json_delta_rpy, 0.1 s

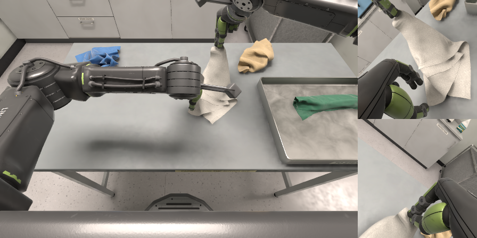R 608 -133 973, 1 1 -100, 100 0 1, 0, tips 14 38 124, 23 42 122, 7 48 126, -10 43 56, -22 42 51. L 435 -48 884, 1 -1 -100, -98 21 -1, 35, tips 15 -22 124, 24 -72 125, 6 -72 125, -10 -40 66, -21 -39 60. Base. Head 0 58. Camera 92 -1 1325, 53 0 -85, 0 -100 0

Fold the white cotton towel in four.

{"left": {"position": {"x": 5.3, "y": -1.9, "z": -7.8}, "grip": 0.37}}
